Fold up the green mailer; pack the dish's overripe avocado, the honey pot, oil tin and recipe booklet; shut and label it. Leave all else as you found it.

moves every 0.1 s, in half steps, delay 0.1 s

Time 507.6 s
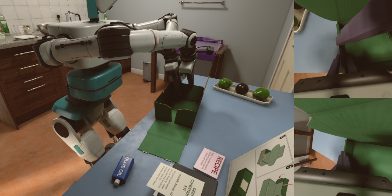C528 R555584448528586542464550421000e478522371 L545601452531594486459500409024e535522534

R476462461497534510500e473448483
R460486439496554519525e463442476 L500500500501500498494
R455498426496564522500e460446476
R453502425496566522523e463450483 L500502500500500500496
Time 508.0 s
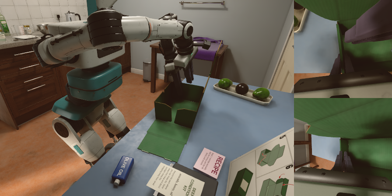C528 R550578440531589533442545432019e473512368 L545601453531594486459500409013e535522534

R452502426496566522500
R451502428495564524513 L500500500500500500497
R452504426495564524500
R451504428495566524513
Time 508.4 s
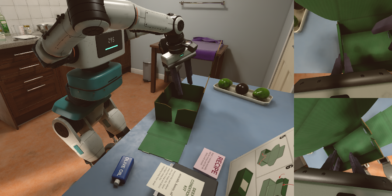C528 R540578424528595516411532468055e465503364 L545601453531594486459500409008e535522534

R449502427496566522500
R449504427496564522512e476476495
R456512427495562524500
R469520433497558525500
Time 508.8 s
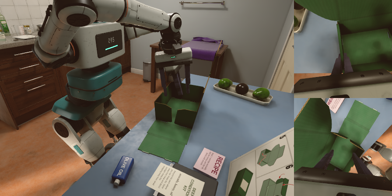C528 R529579408516599503402516515080e459497362 L545601452531594486459500409008e535522534

R493528455500536520500
R512534477502512514500
R513532492
R506526499
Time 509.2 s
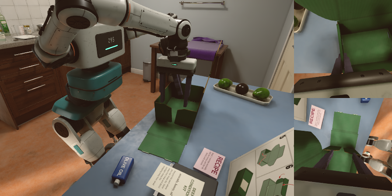C528 R526584397501600500409501541080e461500362 L545601452531594486459500409008e535522534

R502514501
R501516498498500499494
R501518498 L500500500500500500500
R501520498
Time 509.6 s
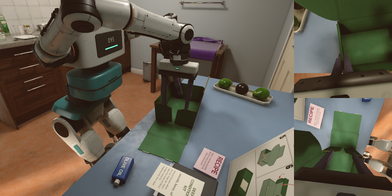C528 R527586397500600500409500541080e463502362 L545601453531594486459500409008e535522534

R502522497500498497494
R502524497
R502524497498500499496
hold
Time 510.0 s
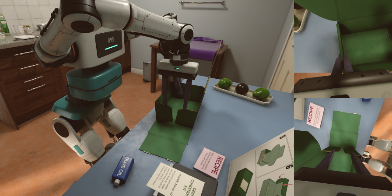C528 R527586398500600500409500541071e463502362 L545601453532594487460501409008e535522534

hold
hold
L501500498500502500506
hold
hold
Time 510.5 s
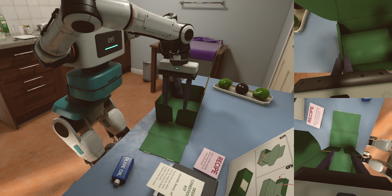C528 R527586398500600500409500541068e463502363 L545601453532594487460501409008e535522534

L501502498500500500500
hold
hold
R498524496500500500496 L502502501
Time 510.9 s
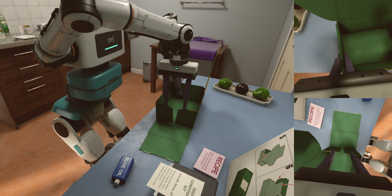C528 R527587398501600500409501541066e463502363 L545601452532594486459500409014e535522534

hold
R498526496500500503494
R500528497
hold
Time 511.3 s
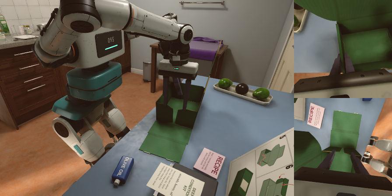C528 R527587398501600500409501541059e462502362 L545601453532594486459500409014e535522534

R500526497499498502495
L503502500502500501495
hold
L501500498500500500500
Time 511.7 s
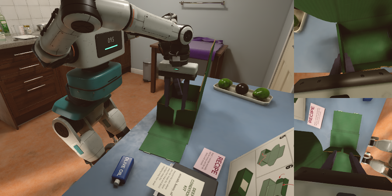C528 R527587397502600499409502541053e463502363 L545601453531594487459501409014e535522534

L502500497500500500497
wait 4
L502506497
L501514498
L501522498
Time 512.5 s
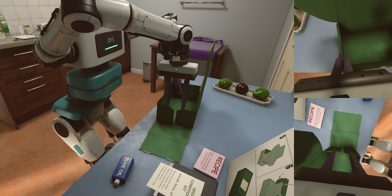C528 R527587397502600499409502541053e463502363 L545601453532594486460500409008e535522534

L501530498
L501536498
L501542498
L501544498
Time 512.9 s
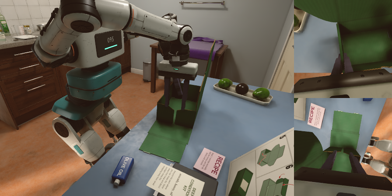C528 R527587397502600499409503541053e463502363 L545602453533593486460500408009e535522534

hold
hold
hold
hold
L500534500506500502500
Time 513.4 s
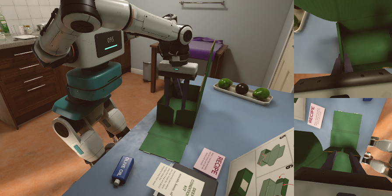C528 R527587397502600499409502541053e463502363 L545603453533593486460500408009e535523534

L502534501510500500500
L502532501513500499500
L502532501514500501500
hold
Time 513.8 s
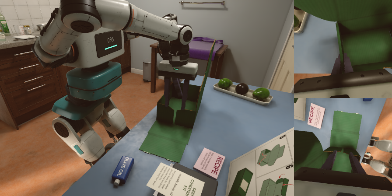C528 R527587397502600499409502541053e463502363 L545603453534593487459503409009e535523533

R498520499
R498508499
R498494499
R498492499
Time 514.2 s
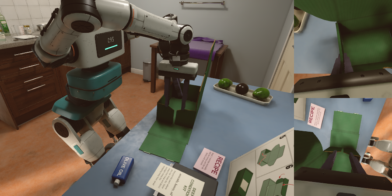C528 R527587397501600499409502541054e463502363 L545603452534593487459502409009e535523533

L501530506513498499500
L501530506
hold
R502498501500500500496
R497480510
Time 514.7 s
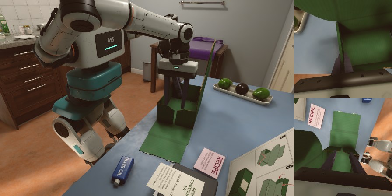C528 R527586397501600499409501541054e462501362 L545603452534593487459502409009e536523532

R495460524501494498500e490476510
R513462544504472491500e493480513
R533474561506450482496
R544490569504438478500
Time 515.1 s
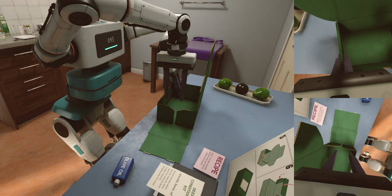C528 R527579403505600501406504532050e461498364 L545603452534593487459502409009e536523532

R550500568505436476496
R553504567506436477500
R553504567508436476496
R550504568506434475500
